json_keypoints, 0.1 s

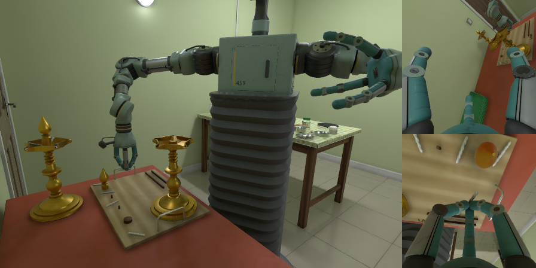R 303 -449 89, -1 -1 -100, -75 -66 1, 1, tips 0 -8 145, 7 6 145, -7 5 145. L 410 223 453, 25 -96 -10, -88 -18 -43, 142, tips 0 82 147, 71 -41 147, -71 -41 147. Base. Camera 974 185 459, -88 -40 -25, -41 91 1
{"right": {"points": [303.4, -448.1, 208.7, 310.6, -441.9, 88.6, 294.7, -455.9, 88.8], "thumb": [0.0, -8.5, 145.4], "index": [6.8, 5.6, 144.7], "middle": [-6.8, 5.2, 145.2]}, "left": {"points": [380.3, 338.9, 465.5, 338.6, 208.7, 417.8, 481.7, 238.1, 488.0], "thumb": [0.0, 82.0, 146.6], "index": [71.1, -41.0, 146.5], "middle": [-71.1, -41.0, 146.5]}, "base": [0.0, 0.0, 0.000]}

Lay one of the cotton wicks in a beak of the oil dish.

{"right": {"points": [306.5, -411.5, 258.6, 311.2, -406.3, 138.4, 295.1, -418.1, 138.9], "thumb": [0.0, -5.5, 143.6], "index": [3.9, 2.7, 142.7], "middle": [-3.2, 1.8, 143.0]}, "left": {"points": [380.6, 339.4, 465.2, 339.0, 209.2, 417.4, 482.1, 238.6, 487.7]}, "base": [0.1, 0.0, 0.000]}
